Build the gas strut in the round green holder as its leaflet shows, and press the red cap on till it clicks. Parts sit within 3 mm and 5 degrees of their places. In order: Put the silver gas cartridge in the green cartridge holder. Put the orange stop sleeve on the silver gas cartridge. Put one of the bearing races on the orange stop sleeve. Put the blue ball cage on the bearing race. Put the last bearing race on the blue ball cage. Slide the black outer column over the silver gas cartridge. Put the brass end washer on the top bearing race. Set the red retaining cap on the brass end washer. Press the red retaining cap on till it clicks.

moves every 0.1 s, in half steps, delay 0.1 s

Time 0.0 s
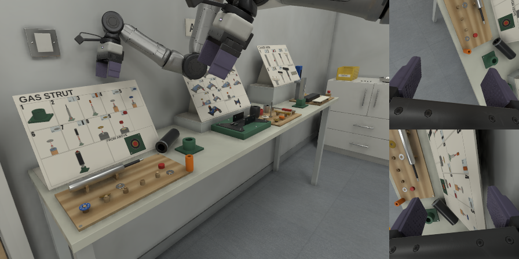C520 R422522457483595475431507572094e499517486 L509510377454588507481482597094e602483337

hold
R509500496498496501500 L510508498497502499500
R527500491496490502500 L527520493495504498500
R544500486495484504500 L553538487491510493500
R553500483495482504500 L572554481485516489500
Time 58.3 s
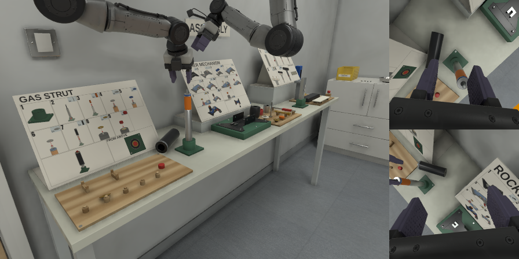C520 R504500508444582489480500598094e579496457 L487531468504592538598503481056e425467401

L470596538477502512500
L475602528475502512500
L476604521475502512500
L478606515477502512500
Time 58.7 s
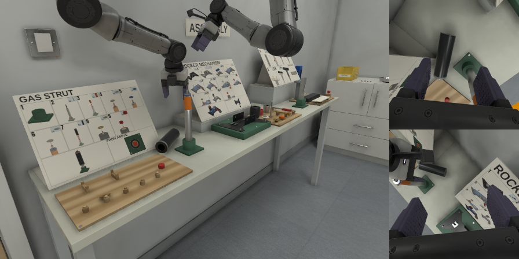C520 R504500508444582489480500598094e579496457 L480553476496598519597509478067e433471414

L481606508479502511500
L483602505482502509500
L486588503486502508500
L488568503491502506500
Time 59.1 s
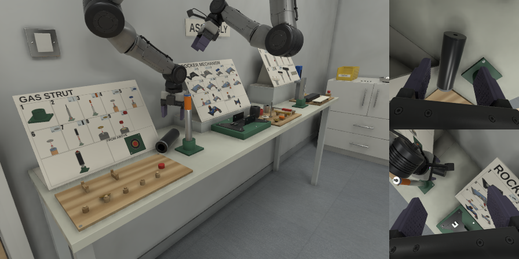C520 R504500508444582489480500598094e579496457 L476574478489599506596512475067e445477423

L494542500494500502500
L497518499
hold
hold
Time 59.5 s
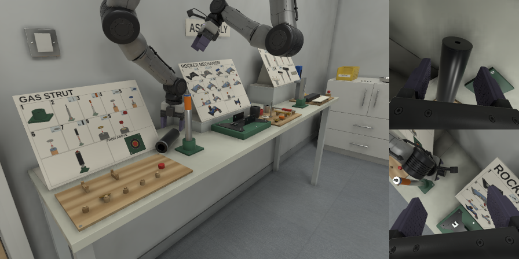C520 R504500508444582489480500598094e579496457 L476580478488599503596512475067e449479425

hold
hold
L498516501
L496532502
L496546502
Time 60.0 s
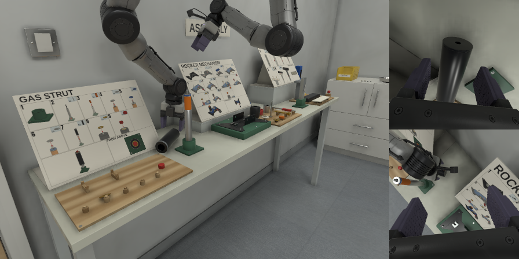C520 R504500508444582489480500598094e579496457 L475582478488599503596512475067e451480426

L497548503
L495542504
L497530503
hold
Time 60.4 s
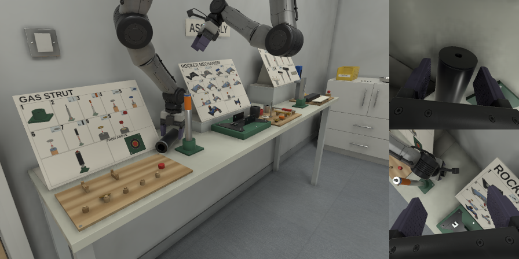C520 R504500508444582489480500598094e579496457 L475592479489599503596512475067e460483428

L497504499
hold
L500500500500500500470
hold
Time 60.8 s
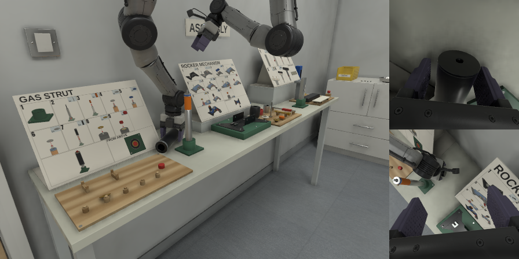C520 R504500508444582489480500598094e579496457 L474592479489599503596512475067e460484428

hold
hold
hold
hold
hold
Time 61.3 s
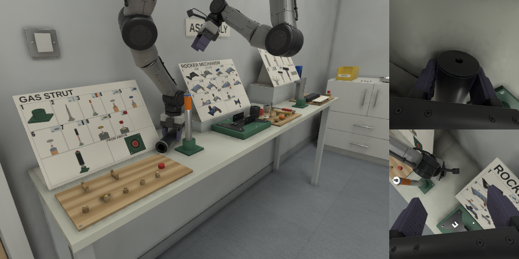C520 R504500508444582489480500598094e579496457 L474592479489599503596512475050e460484428

hold
L500498500
L500484500
L500468500
L496460502
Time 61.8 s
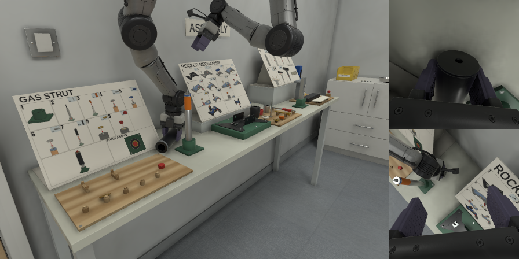C520 R504500508444582489480500598094e579496457 L475590479489599504596512475050e457483427

L498460501
L500474500
L500488500
hold
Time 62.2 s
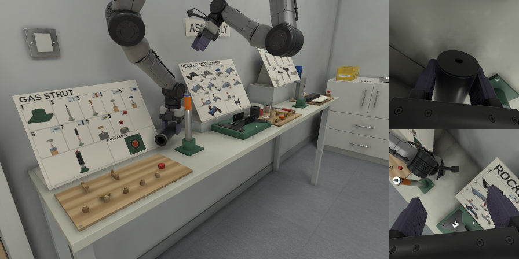C520 R504500508444582489480500598094e579496457 L474584479489599504596512475050e452481426

hold
hold
L502476499504502498500
L501450497509504494500
L501424491519506488500
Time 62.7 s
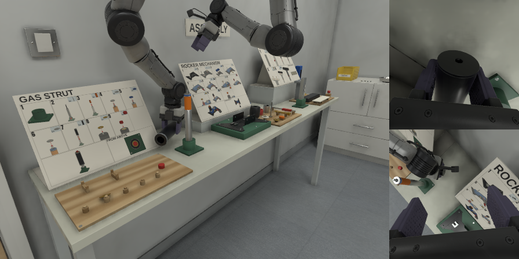C520 R504500508444582489480500598094e579496457 L475581479490599506596511474050e447479424

L500412485526508485500
L504412479531510481500
L504416479531510481500
L504422479531510481500
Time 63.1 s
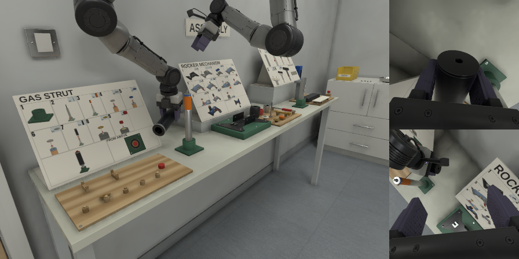C520 R504500508444582489480500598094e579496457 L475564475502597526595506470050e432472409

L505426476533510480500
L507432474533510480500
L507434474531510481500
L507436475531510481500
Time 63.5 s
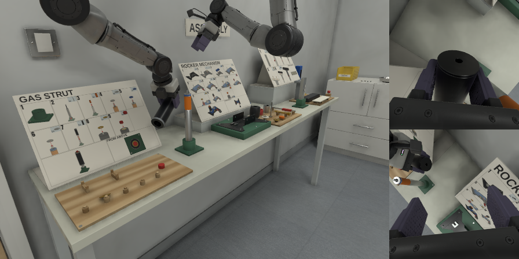C520 R504500508444582489480500598094e579496457 L476549471517587547593501464050e424467392

L507438475531510481500
L508438473533510480500
L508436471533510480500
L508436471533510480500
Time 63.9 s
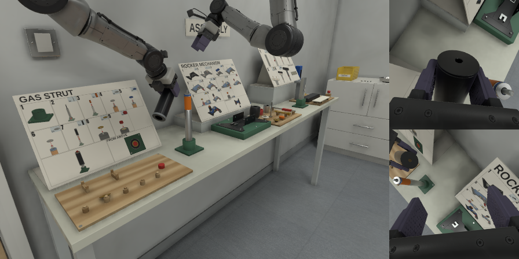C520 R504500508444582489480500598094e579496457 L478536465532570564590497457050e422463376

L509434470533510480500
L511434469532510483500
L511434469532510483500
L514432471533510480500
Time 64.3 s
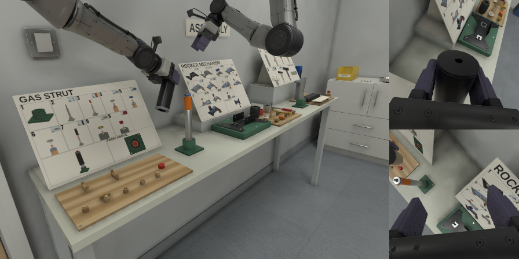C520 R504500508444582489480500598094e579496457 L480521458546546576586497449050e424460362

L518428469533510480500
L524424469533510480500
L533422474533510480500
L550430495533510480500
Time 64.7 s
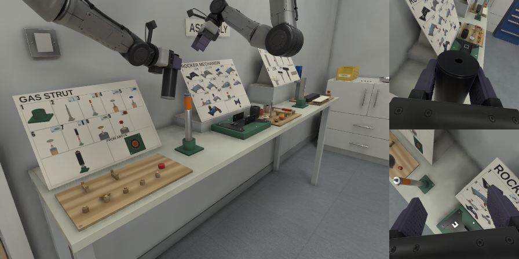C520 R504500508444582489480500598094e579496457 L485506452557520580582497442050e428458350

L563446517530508483500e541548500
L553478530523506486500e539554516
L534504525511504491500e526542522
L512510514e511522517
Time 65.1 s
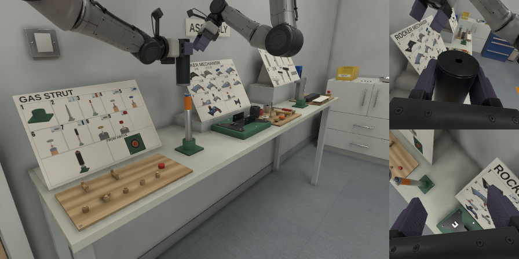C520 R504500508444582489480500598094e579496457 L495500456561501579579499439050e435467352

Le503506507
hold
hold
L498500501502500499500
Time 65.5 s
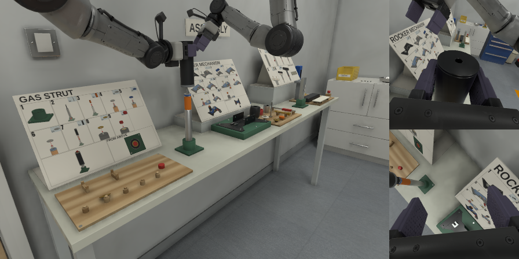C520 R504500508444582489480500598094e579496457 L496501457562501579579499438050e436468353

hold
hold
hold
L501506502
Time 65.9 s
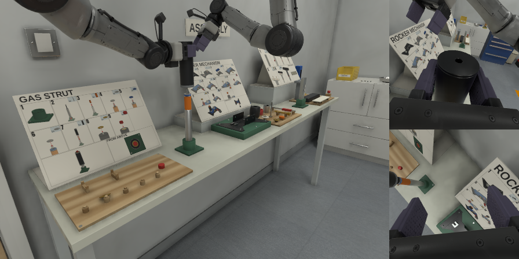C520 R504500508444582489480500598094e579496457 L496501457562500579579499438050e436468353

L501514502
L499520503
L498522501
L500518500
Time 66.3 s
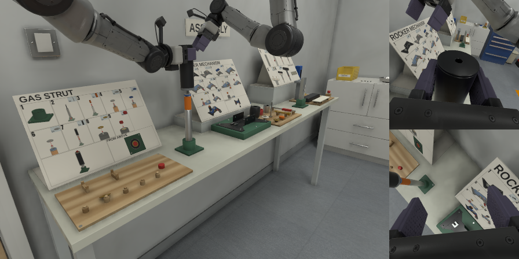C520 R504500508444582489480500598094e579496457 L496505458562500579579499438050e437470354

L500512500
hold
hold
L500498500
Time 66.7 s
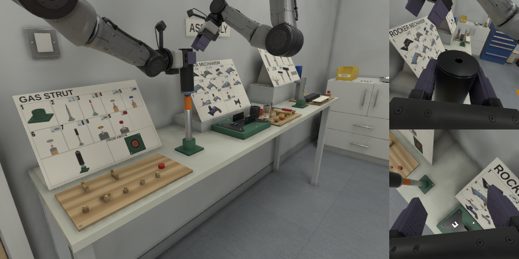C520 R504500508444582489480500598094e579496457 L496507458562500579579499438050e438471354

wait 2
L500504500
L500508500
L500512500
L500512500
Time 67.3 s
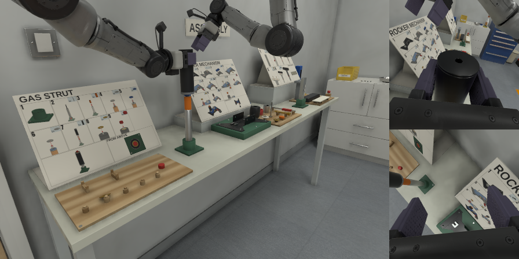C520 R504500508444582489480500598094e579496457 L496508457562500579579499438050e438471354

L500512500
L500510500
hold
hold
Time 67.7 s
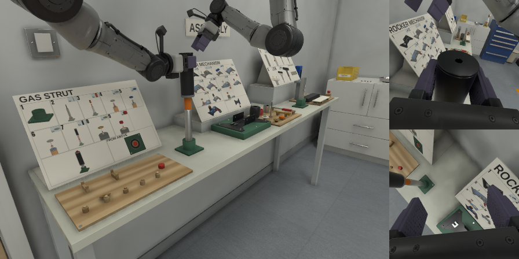C520 R504500508444582489480500598094e579496457 L496511457562500579579499438050e439472355

hold
L498522501
L498548501
L500580500
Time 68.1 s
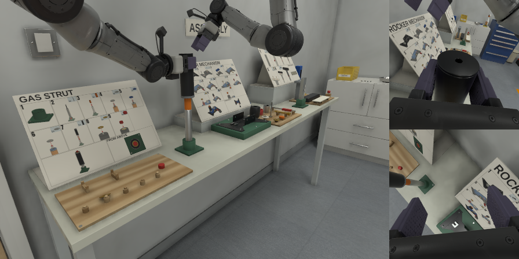C520 R504500508444582489480500598094e579496457 L496514457562500579579499438050e441474356

L500598500
L500606500
L498596501
L500574500
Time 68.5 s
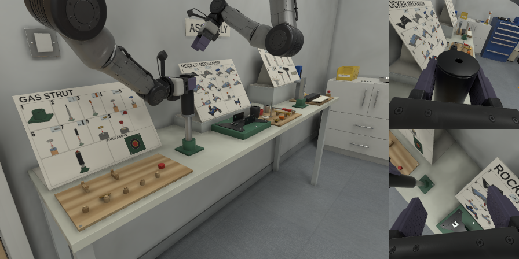C520 R504500508444582489480500598094e579496457 L496534457562500579579499438050e449483362

L500554500
L500534500
L498522501
hold
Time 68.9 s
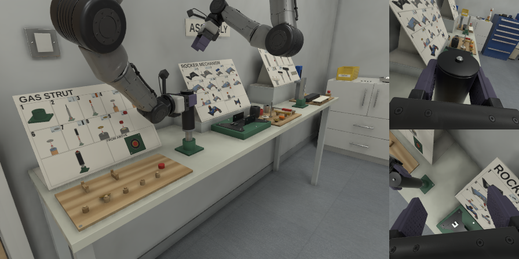C520 R504500508444582489480500598094e579496457 L496544457562500579579499438050e453486366

L498502501
hold
hold
hold
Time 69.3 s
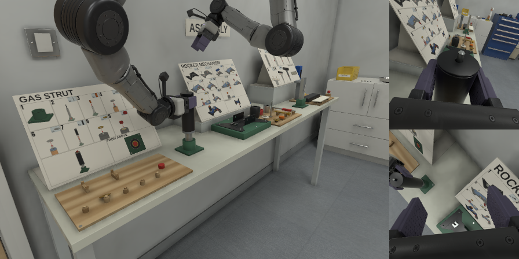C520 R504500508444582489480500598094e579496457 L495545457562500579579499438050e453486366

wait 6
L500500500500500500518
hold
hold
hold
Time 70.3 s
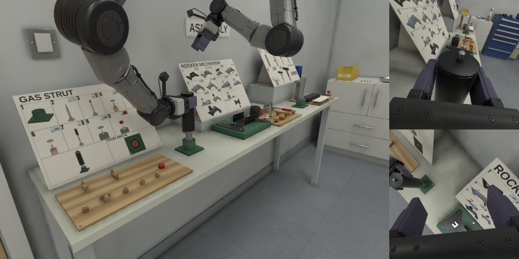C520 R504500508444582489480500598094e579496457 L495545457562500579579499438065e454486366

hold
hold
L494502491498498501500
L480506478492494501500
L466512458483490500500
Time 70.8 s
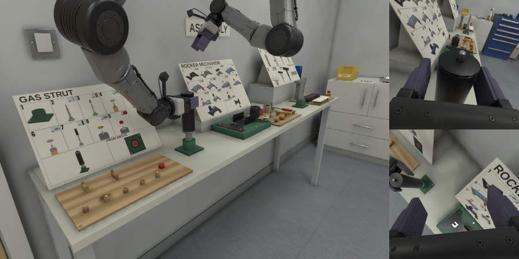C520 R504500508444582489480500598094e579496457 L495545457561501579579499439068e453485364

L453520443474484500500
L448524437470482499500
L449524439468480500500
L451524444468480500500
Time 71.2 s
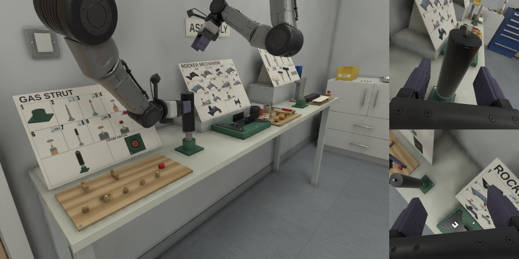C520 R504500508444582489480500598094e579496457 L485549445552516584585489449068e450479352

L457524448468480502500
L459524452468480502475
L460522454466478501500
L461522453466478501500
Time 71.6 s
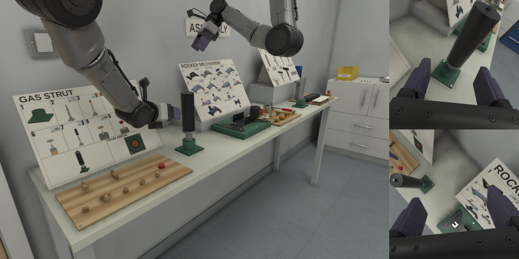C520 R504500508444582489480500598094e579496457 L476554435539536585592479466068e449473344

L461522453468480500500
L461524453468480500500
L462522455468480500500
L466522453466478501500
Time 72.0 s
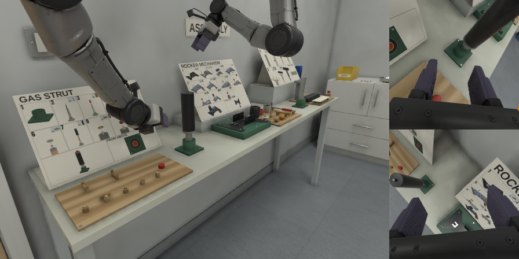C520 R504500508444582489480500598094e579496457 L467559424526558577596473488043e447468338

L466522453466480501500
L464522454466480501500
L462522455467480503500
L464522454466478501500
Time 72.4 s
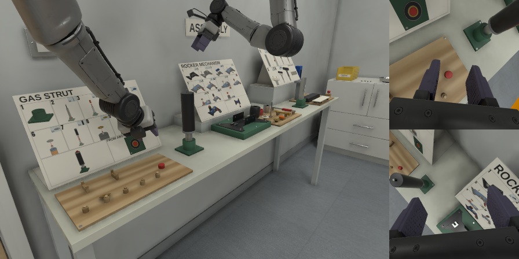C520 R504500508444582489480500598094e579496457 L460564414514575564596474509043e445464336

L465524452468480500500
L461524453468480500500e488488498
L462524449466480501500e489490500
L466524449466480501500e487492505
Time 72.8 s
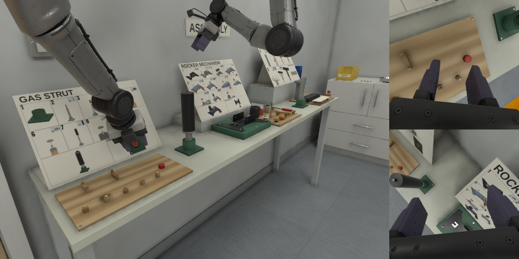C520 R504500508444582489480500598094e579496457 L453568405507587549594477527043e442461336

L462524449467480503500
L458528446466480501500
L458530439468480500500
L455534438468480500500
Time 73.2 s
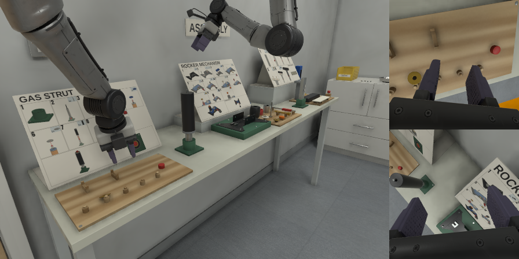C520 R504500508444582489480500598094e579496457 L444574393501597524588488546043e439460338

L454542435466480501500
L458546444470482501500
L472546462481488501500
L488536481492494501500
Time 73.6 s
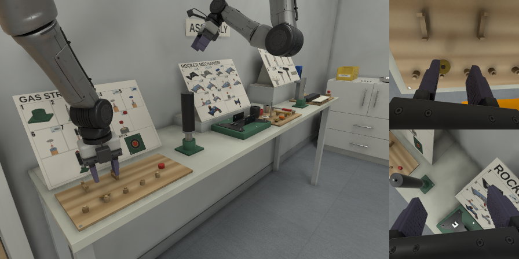C520 R504500508444582489480500598094e579496457 L436583381498600505581498558043e437464344

L497518493
L499504498498500501500
hold
hold
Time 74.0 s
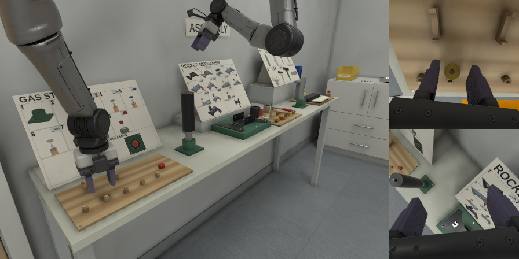C520 R504500508444582489480500598094e579496457 L435586380498600504581500559043e438465345

hold
L500514500
L501526502
L503528501
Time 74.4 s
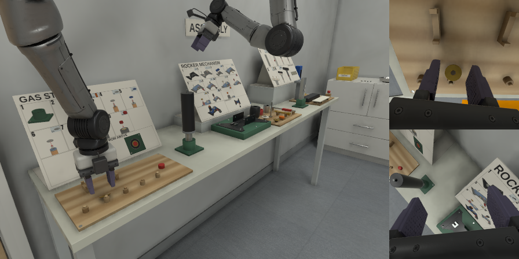C520 R504500508444582489480500598094e579496457 L435588380498600503581500559043e439467347

L501520502
L499512498
hold
hold
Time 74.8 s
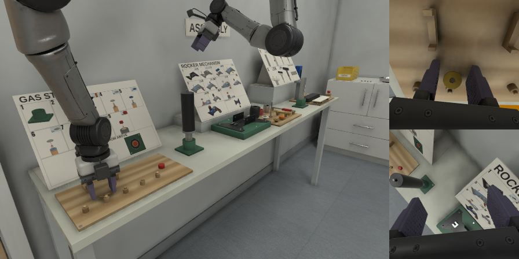C520 R504500508444582489480500598094e579496457 L436591381498600504581500559043e439469349

L500498500500500500481
hold
hold
hold
hold
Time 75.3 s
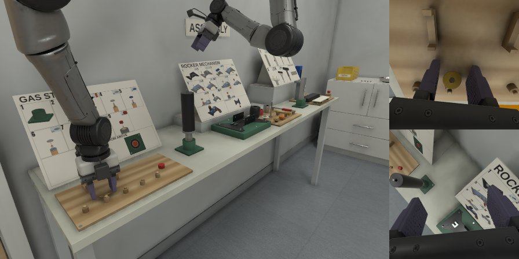C520 R504500508444582489480500598094e579496457 L436591381498600504581500559037e439469349

hold
hold
hold
hold
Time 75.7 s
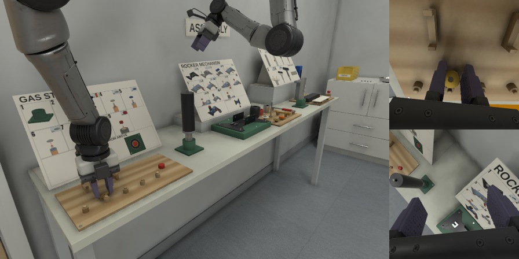C520 R504500508444582489480500598094e579496457 L436591381498600503581500559024e439469349

hold
L500500500500500500519
hold
hold
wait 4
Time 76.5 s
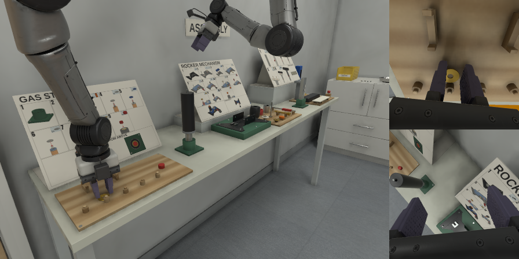C520 R504500508444582489480500598094e579496457 L436591381498600504581500559028e439469349

hold
hold
hold
L500498500
L500490500
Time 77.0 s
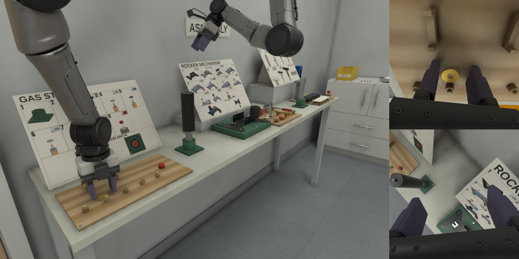C520 R504500508444582489480500598094e579496457 L436591381498600504581500559043e439469349

L500480500
L499474498
L500476500
L500484500
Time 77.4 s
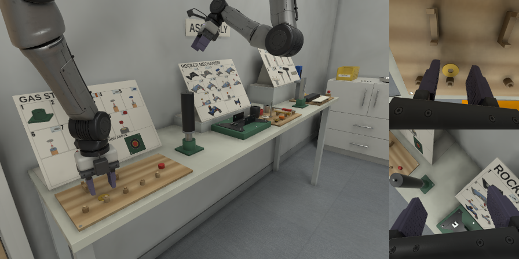C520 R504500508444582489480500598094e579496457 L436587380498600503581500559043e438466346

hold
hold
hold
L500500500503496503500
L497502499507490508500
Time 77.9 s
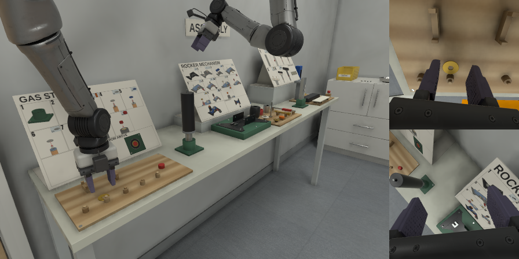C520 R504500508444582489480500598094e579496457 L436586381496600505580500560043e438465345

L498502496512484513500
L497500497515480516500
L497500499516478519500
L496500500517476521500
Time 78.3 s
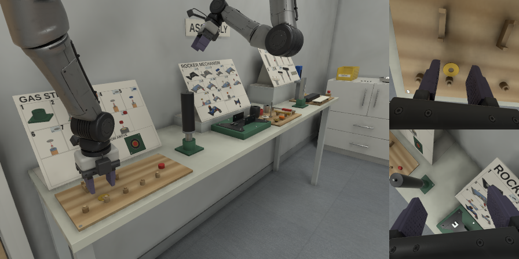C520 R504500508444582489480500598094e579496457 L435586380486598513572502569043e446467339

L497500499517476521500
L497498497517476521500
L497498497518476518500
L496500495518478518500e582524478
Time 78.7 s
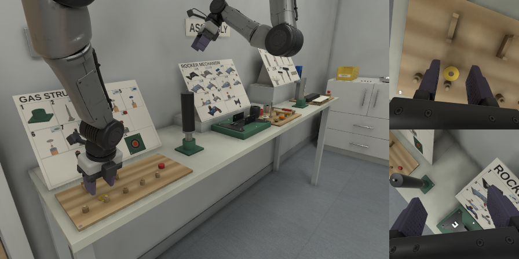C520 R504500508444582489480500598094e579496457 L434586380469593520559502581043e459471332

L497500497513482516500
L498500496509486511500
L497498499
hold
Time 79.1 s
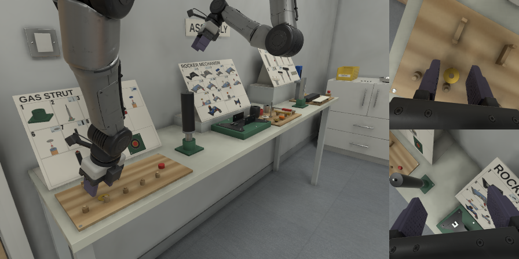C520 R504500508444582489480500598094e579496457 L434585379460589523550500586043e470474330

hold
hold
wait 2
L500510500
L501518502
